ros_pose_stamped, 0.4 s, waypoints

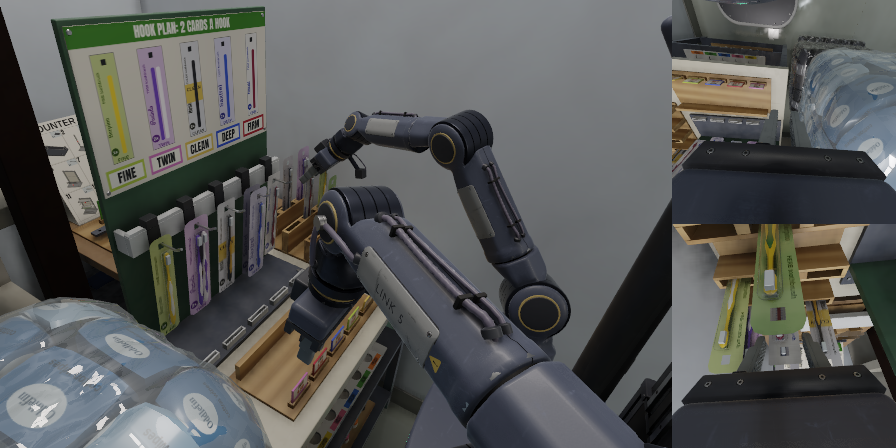R 687 -382 203, 64 0 -77, -1 100 0, 52. L 314 190 283, 21 0 -98, 0 100 0, 17. Base. Camera 124 518 721, 39 -75 -54, -86 -50 8
right_pose: {position: {x: 0.6874, y: -0.3816, z: 0.2032}, orientation: {x: -0.005, y: 0.940, z: 0.000, w: 0.340}}
right_gripper: {position: 0.0524}
left_pose: {position: {x: 0.3141, y: 0.1903, z: 0.2827}, orientation: {x: -0.001, y: 0.995, z: 0.000, w: 0.104}}
left_gripper: {position: 0.0169}
base: {forward: 0.0000, left: 0.0000, turn_left: 0.000}

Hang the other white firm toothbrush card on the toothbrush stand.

right_pose: {position: {x: 0.6874, y: -0.3807, z: 0.2037}, orientation: {x: -0.004, y: 0.940, z: 0.003, w: 0.341}}
right_gripper: {position: 0.0344}
left_pose: {position: {x: 0.3142, y: 0.1911, z: 0.2825}, orientation: {x: -0.001, y: 0.995, z: 0.000, w: 0.104}}
base: {forward: -0.0009, left: 0.0004, turn_left: 0.001}
